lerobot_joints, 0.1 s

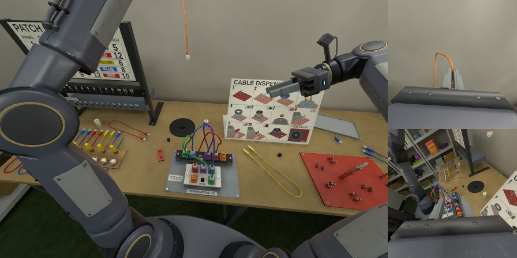R joints 14 27 21 58 35 100 -66, 487 -133 345, -15 88 -45, 95 0 -31, 40. L joints -18 16 10 47 -38 41 29, 623 186 594, 99 -12 -11, -8 -95 31, 4. Torso joints 440. Base. Camera 51 17 594, 66 15 -73, 22 -97 0
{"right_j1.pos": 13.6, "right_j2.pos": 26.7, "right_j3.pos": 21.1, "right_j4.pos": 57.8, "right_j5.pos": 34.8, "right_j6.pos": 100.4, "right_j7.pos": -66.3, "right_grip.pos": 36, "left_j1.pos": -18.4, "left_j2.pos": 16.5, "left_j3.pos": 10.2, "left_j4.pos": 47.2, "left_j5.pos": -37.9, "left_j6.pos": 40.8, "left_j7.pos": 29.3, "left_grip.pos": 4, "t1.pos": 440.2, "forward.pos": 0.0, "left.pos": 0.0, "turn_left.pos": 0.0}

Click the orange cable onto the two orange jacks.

{"right_j1.pos": 13.7, "right_j2.pos": 26.5, "right_j3.pos": 21.1, "right_j4.pos": 58.1, "right_j5.pos": 34.9, "right_j6.pos": 100.3, "right_j7.pos": -66.3, "right_grip.pos": 36, "left_j1.pos": -18.5, "left_j2.pos": 16.3, "left_j3.pos": 10.1, "left_j4.pos": 47.4, "left_j5.pos": -38.0, "left_j6.pos": 40.8, "left_j7.pos": 29.4, "left_grip.pos": 0, "t1.pos": 440.2, "forward.pos": -3.5, "left.pos": -0.1, "turn_left.pos": 0.0}
